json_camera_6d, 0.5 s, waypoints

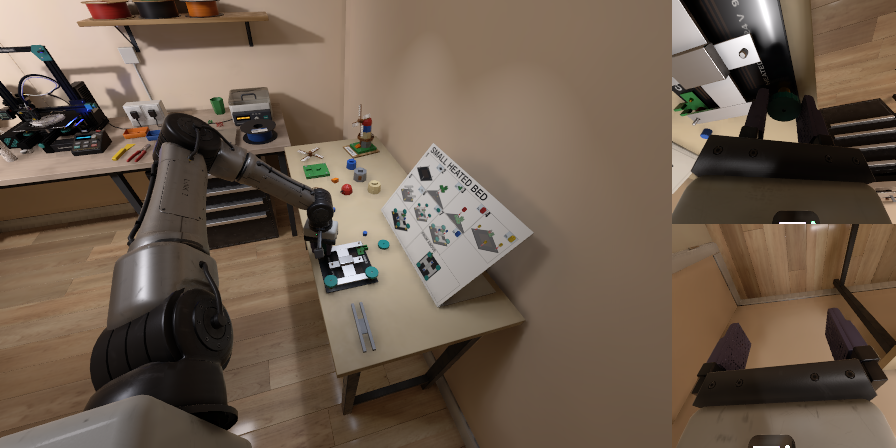R 218 472 269, 0 71 70, -30 -67 68, 94. L -44 75 809, 0 71 70, -98 -13 14, 37. Base. Head 73 45. Camera 1462, 0 -71 -70
{"right": {"position": [0.218, 0.472, 0.269], "rotation": [-0.953, 0.215, -0.215, -0.304, -0.668, 0.679], "gripper": 0.094}, "left": {"position": [-0.044, 0.075, 0.809], "rotation": [-0.190, 0.688, -0.700, -0.982, -0.132, 0.138], "gripper": 0.037}, "base": [0.000, 0.000, 0.000], "head": [1.272, 0.780]}

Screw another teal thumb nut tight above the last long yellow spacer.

{"right": {"position": [0.218, 0.472, 0.269], "rotation": [-0.953, 0.215, -0.215, -0.305, -0.668, 0.679], "gripper": 0.094}, "left": {"position": [-0.044, 0.075, 0.809], "rotation": [-0.962, 0.189, -0.195, -0.271, -0.675, 0.686], "gripper": 0.000}, "base": [0.000, 0.000, 0.000], "head": [1.271, 0.780]}
